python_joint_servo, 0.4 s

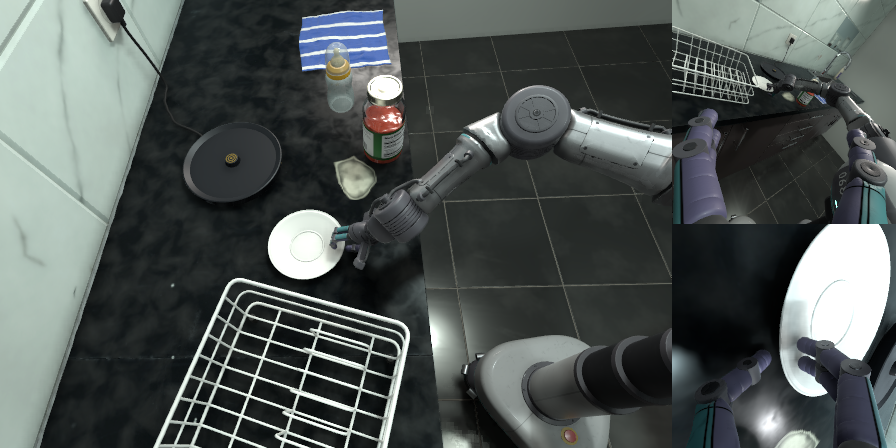R joints 101 76 54 75 -117 -46 67, 365 -528 18, 38 -45 -81, 52 -62 59, 17, tips 0 -15 96, 8 14 97, -8 14 97. L joints 130 66 71 111 -6 -45 53, 309 93 331, 11 -98 -18, -89 -18 42, 83, tips 0 50 96, 8 -49 97, -8 -49 97. Torso joints 424. Camera 524 -253 673, -24 -43 -87, -79 61 -8
right.servo_j([1.761, 1.333, 0.947, 1.316, -2.039, -0.800, 1.170])
right.gripper.move(0.017)
right.move_thumb(0.000, -0.015, 0.096)
right.move_index(0.008, 0.014, 0.097)
right.move_middle(-0.008, 0.014, 0.097)
left.servo_j([2.264, 1.147, 1.237, 1.929, -0.113, -0.780, 0.921])
left.gripper.move(0.083)
left.move_thumb(0.000, 0.050, 0.096)
left.move_index(0.008, -0.049, 0.097)
left.move_middle(-0.008, -0.049, 0.097)
torso.move(0.424)

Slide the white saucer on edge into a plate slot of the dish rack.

right.servo_j([1.747, 1.295, 0.947, 1.255, -1.995, -0.783, 1.139])
right.gripper.move(0.019)
right.move_thumb(0.000, -0.016, 0.097)
left.servo_j([2.263, 1.146, 1.237, 1.928, -0.112, -0.780, 0.921])
